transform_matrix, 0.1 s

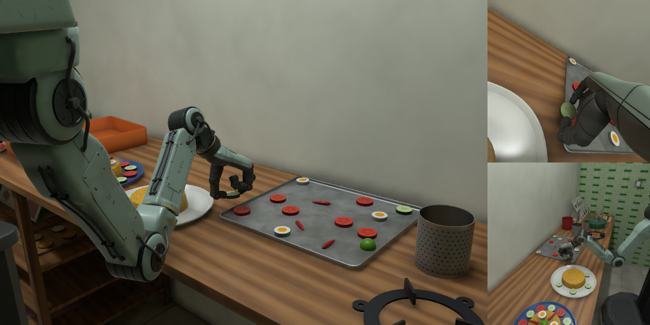R 665 38 39, 1 0 -100, 85 -53 1, 20, tips 23 29 129, 23 83 131, 8 53 84, -13 49 75. Base. Camera -354 -586 547, 82 47 -33, 49 -87 -4
matrix: 0.534 0.845 0.007 0.665 0.845 -0.534 -0.005 0.038 0.000 0.009 -1.000 0.039; gripper: 0.020; thumb: 0.023 0.029 0.129; index: 0.023 0.083 0.131; middle: 0.008 0.053 0.084; ring: -0.013 0.049 0.075
base: 0.000 0.000 0.000

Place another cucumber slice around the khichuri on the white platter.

matrix: 0.473 0.881 -0.001 0.632 0.881 -0.473 -0.001 0.075 -0.001 -0.001 -1.000 0.036; gripper: 0.018; thumb: 0.023 0.030 0.128; index: 0.023 0.081 0.130; middle: 0.008 0.053 0.085
